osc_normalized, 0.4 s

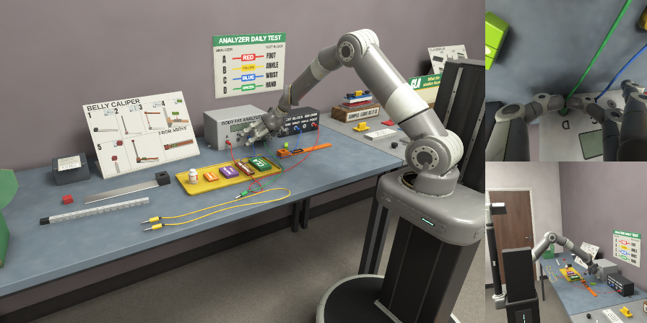R 168 -746 33, 22 -48 -85, 98 7 21, 0, tips 0 -15 157, 30 105 171, 0 9 159, -30 105 171. Base. Camera 933 467 604, -43 -79 -43, -88 48 -1

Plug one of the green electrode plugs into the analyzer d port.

[-0.002, -0.034, 0.002, 0.000, 0.000, 0.000, 1.00, 0.000, 0.000, 0.000, 0.000, -0.015, 0.009, 0.000, 0.000, 0.000, 0.000, -0.022, 0.014, 0.000, 0.000, 0.000]
